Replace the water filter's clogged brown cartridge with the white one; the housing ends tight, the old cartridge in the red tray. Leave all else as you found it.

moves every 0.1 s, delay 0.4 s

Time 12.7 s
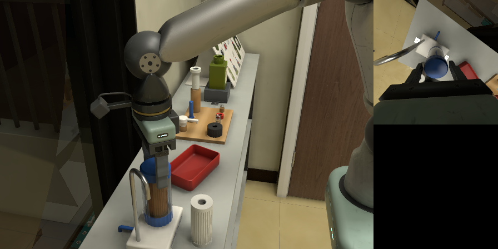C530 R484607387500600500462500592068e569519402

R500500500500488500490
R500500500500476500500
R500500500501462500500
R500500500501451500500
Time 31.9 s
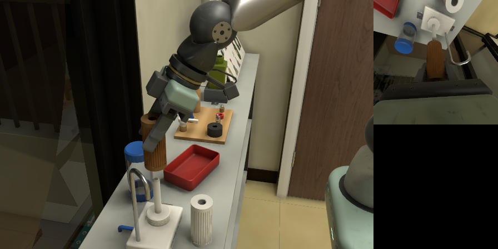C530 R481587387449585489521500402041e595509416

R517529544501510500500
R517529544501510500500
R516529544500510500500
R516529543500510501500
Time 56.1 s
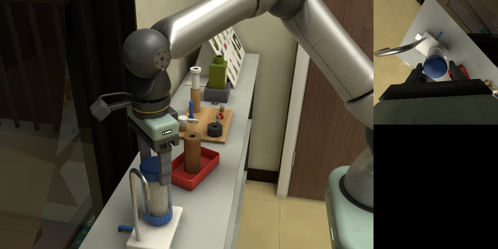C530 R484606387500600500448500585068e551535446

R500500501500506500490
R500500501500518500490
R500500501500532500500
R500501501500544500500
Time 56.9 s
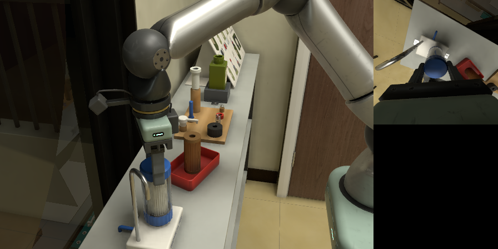C530 R484606387500600500480500598057e553533444

R500501500501554500500
R500501500501554500500
R500501500501554500500
R500501500501554500500
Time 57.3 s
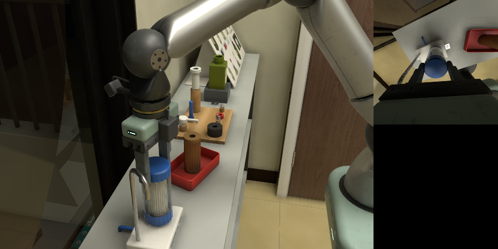C530 R484606387501600500558500582057e557528437

R500501500501553500500
R500501500501553500500
R500501500501554500500
R500501500500554500500e502497491
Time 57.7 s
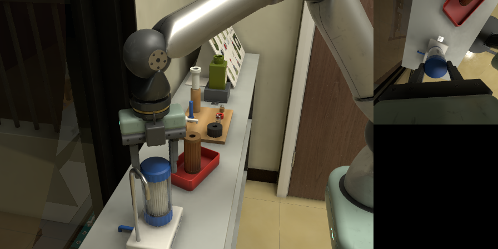C530 R484606387500600500599500513057e560524430

R499501500500554500500
R499501500500553500500
R499501500500554500500
R499501500500554500500
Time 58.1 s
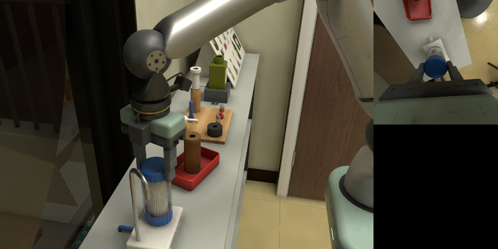C530 R485606387500600500577500436057e563521424

R499501501501554500500
R499501501501553500500
R499501501501553500500
R499501501501554500500
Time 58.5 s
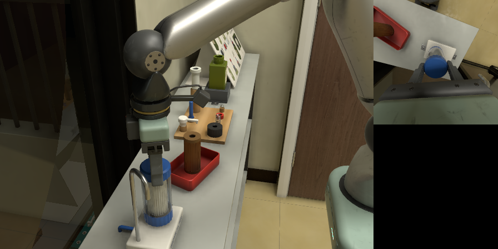C530 R485606387500600500506500400057e564520420

R499501501501554500500
R499501501500554500500
R500501501500554500500
R500501501501554500500
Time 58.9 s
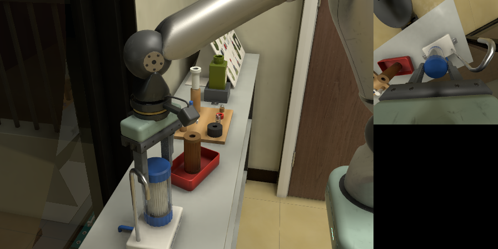C530 R485606387500600500432500427057e566519415

R500501501501554499500e500501495
R500501501500554499500
R500501501500554500500
R500501501500554500500
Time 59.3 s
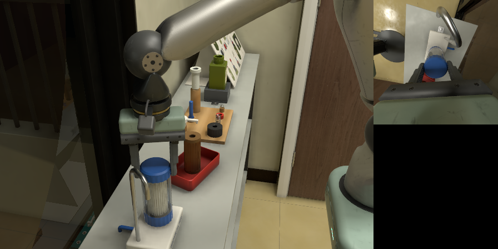C530 R484607387500600500400500500057e567519411

R500501501500541500500
R500500501500520500500
hold
hold
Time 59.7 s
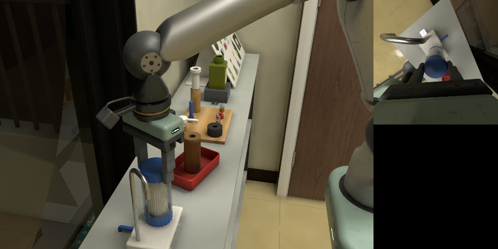C530 R484607387500600500432500573057e567519408

R500500501500500500511
hold
hold
R500500499500499500500
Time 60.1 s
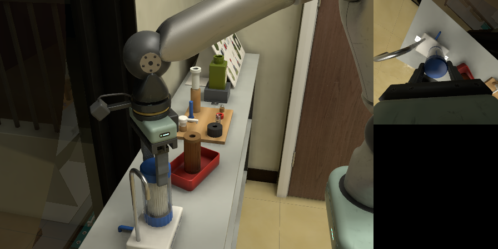C530 R484607387500600500455500589057e568519406

R500500499500497500500
R500500500500488500500
R500500500500476500500
R500500500500462500500
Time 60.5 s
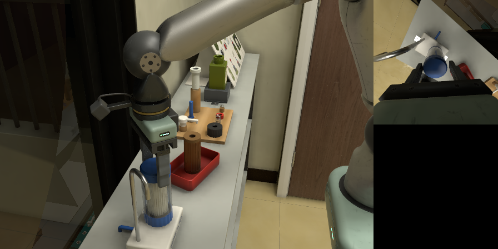C530 R484607387500600500455500589068e568519406

R500500500500452500500
R500500500500448500500
R500500500500446499500
R500501500500446499500
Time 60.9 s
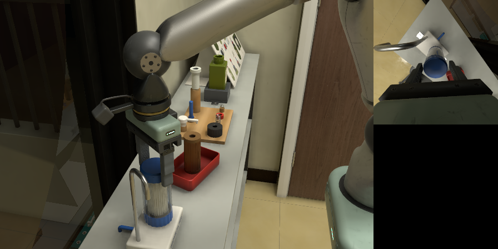C530 R484607387500600500433500574068e568519407

R500501500499446500500
R500500500499446500500
R500499500500446500500
R500500500500447500500e496502512
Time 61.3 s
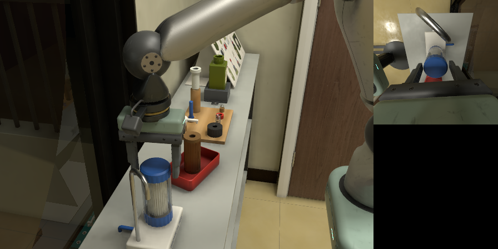C530 R484607387500600500400500504068e567519410

R500500500500447500500
R500500501500446500500
R500500500500446500500
R500500500500446500500
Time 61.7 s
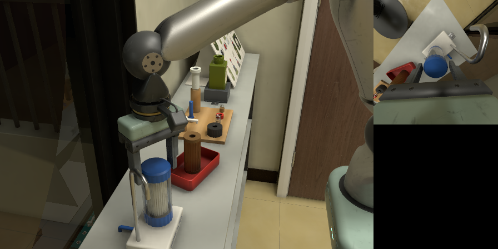C530 R484607387500600500429500430068e566519413

R500500500500447500500
R500500500500447499500
R500500500500446499500
R500500500500446500500
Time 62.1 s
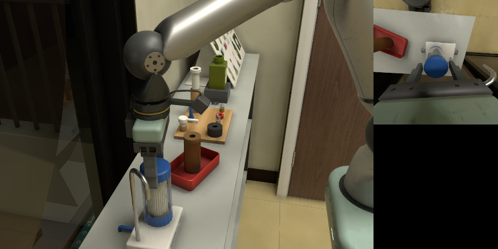C530 R484607387500600500503500400068e565520418

R500501500500446500500e495504515
R500501500500446500500
R500500500500447500500
R500500500500447500500
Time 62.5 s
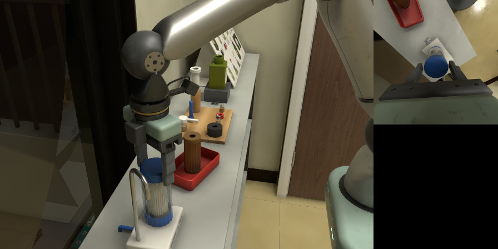C530 R484607387501600500575500434068e563521422

R500500500500446500500
R500500500499446500500
R500500500499446500500
R500500501500447500500e491511518
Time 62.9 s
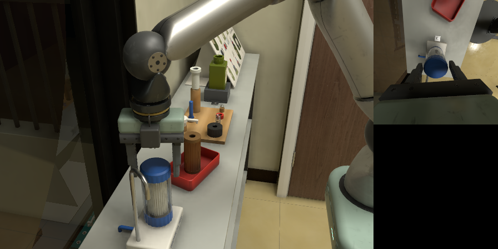C530 R484607387500600501600500509068e560523428

R500500500500447500500
R500500500500446500500
R500500499500446500500
R500500500500447500500
